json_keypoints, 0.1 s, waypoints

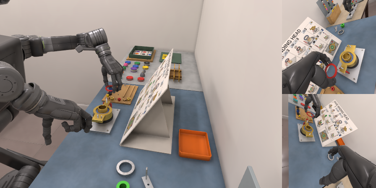R 430 -288 162, 0 0 -100, 82 57 0, 87, tips 15 -4 124, 24 98 126, 6 98 126, -10 40 66, -21 39 60. L 506 62 125, 0 0 -100, -69 72 0, 48, tips 15 -14 124, 24 -77 126, 6 -78 125, -10 -43 56, -22 -42 51. Base. Camera 619 -703 533, 2 87 -50, 100 -1 3
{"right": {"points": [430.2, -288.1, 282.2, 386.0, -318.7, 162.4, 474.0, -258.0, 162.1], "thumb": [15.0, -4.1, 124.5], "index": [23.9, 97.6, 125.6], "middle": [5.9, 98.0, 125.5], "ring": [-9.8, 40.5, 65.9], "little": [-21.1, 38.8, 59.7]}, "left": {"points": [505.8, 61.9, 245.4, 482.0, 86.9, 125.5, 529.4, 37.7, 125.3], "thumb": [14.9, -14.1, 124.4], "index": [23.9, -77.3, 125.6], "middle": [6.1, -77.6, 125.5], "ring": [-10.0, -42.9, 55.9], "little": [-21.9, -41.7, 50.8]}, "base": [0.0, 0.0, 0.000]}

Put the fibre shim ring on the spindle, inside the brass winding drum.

{"right": {"points": [430.7, -287.5, 282.2, 386.5, -318.1, 162.4, 474.5, -257.4, 162.1], "thumb": [15.0, -5.8, 124.6], "middle": [5.9, 97.8, 125.5], "ring": [-9.9, 40.6, 65.8], "little": [-21.5, 39.4, 58.9]}, "left": {"points": [480.1, -12.1, 220.6, 465.5, 11.2, 100.7, 493.8, -34.6, 100.4], "thumb": [15.2, -24.0, 123.4], "index": [22.9, -72.2, 124.6], "middle": [6.1, -72.3, 124.6], "ring": [-10.1, -43.2, 55.8], "little": [-21.1, -40.8, 51.5]}, "base": [0.2, 0.3, 0.000]}
